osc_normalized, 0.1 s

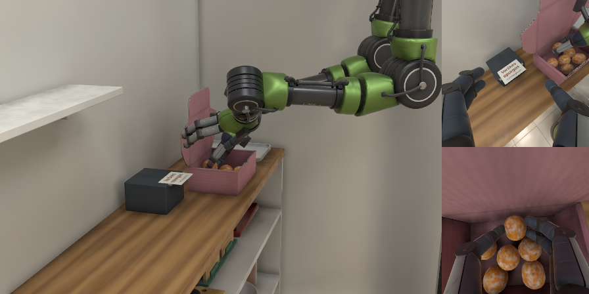R 569 -16 47, 57 -4 -82, -3 -100 2, 30, tips 0 -24 145, 12 23 146, -12 23 147. L 503 223 180, 72 -37 -59, -61 -74 -28, 101, tips 0 59 146, 12 -58 146, -12 -58 146. Base. Camera 124 1448 534, 26 -92 -28, -96 -27 -1

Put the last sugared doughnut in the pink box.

[0.002, 0.002, -0.013, 0.000, 0.000, 0.000, 0.54, 0.000, -0.008, -0.001, 0.000, 0.007, -0.005, 0.000, 0.012, 0.000, 0.000, 0.000, 0.000, 0.000, 0.000, 0.000, -0.60, 0.000, 0.000, 0.000, 0.000, 0.000, 0.000, 0.000, 0.000, 0.000, 0.000, 0.000, 0.000]
